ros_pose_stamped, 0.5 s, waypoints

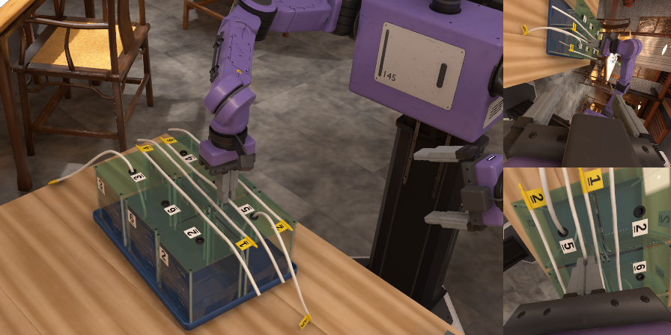R 630 -106 172, 0 0 -100, 96 -28 0, 5. L 566 260 353, -4 -90 -44, -9 -44 89, 94. Camera 1385 564 966, -63 -51 -59, -66 75 5
right_pose: {position: {x: 0.6295, y: -0.1062, z: 0.1718}, orientation: {x: 0.800, y: 0.600, z: 0.001, w: 0.001}}
right_gripper: {position: 0.0050}
left_pose: {position: {x: 0.5656, y: 0.2603, z: 0.3532}, orientation: {x: 0.848, y: -0.050, z: 0.008, w: 0.528}}
left_gripper: {position: 0.0940}

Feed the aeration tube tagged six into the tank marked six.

right_pose: {position: {x: 0.6228, y: -0.1162, z: 0.3299}, orientation: {x: 0.753, y: 0.655, z: -0.047, w: 0.042}}
right_gripper: {position: 0.0059}
left_pose: {position: {x: 0.5658, y: 0.2601, z: 0.3537}, orientation: {x: 0.848, y: -0.050, z: 0.008, w: 0.528}}
